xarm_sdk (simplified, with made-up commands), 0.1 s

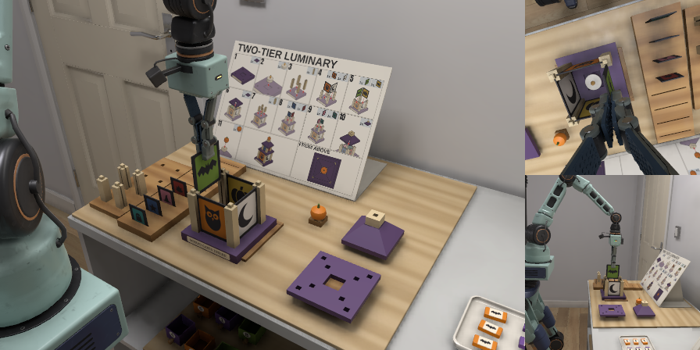R 459 68 995, 0 0 -100, -1 100 0, 1. Base. Camera -156 -507 1447, 69 50 -53, 57 -82 -3
arm.set_servo_cartesian([459.0, 68.3, 995.0, 180.0, 0.0, -179.7])
arm.set_gripper_position(5)
base.move(0.0, 0.0, 0.0)

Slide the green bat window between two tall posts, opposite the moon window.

arm.set_servo_cartesian([459.0, 68.3, 967.0, 180.0, 0.1, -179.7])
arm.set_gripper_position(0)
base.move(-0.2, 0.0, 0.0)
